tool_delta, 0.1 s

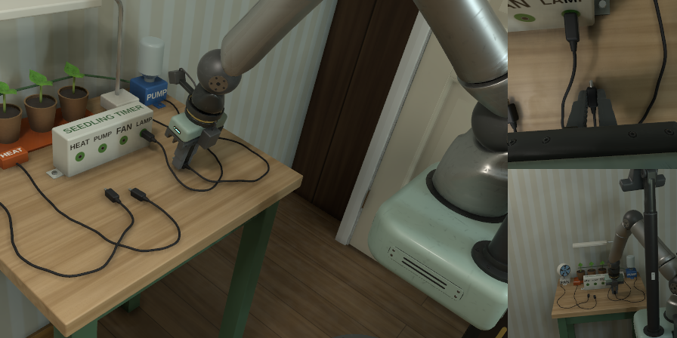R -35 587 864, -20 97 16, 62 0 79, 13. Camera 1390, 10 56 82, 98 -18 0

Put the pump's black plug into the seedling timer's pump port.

R512497473500500500487
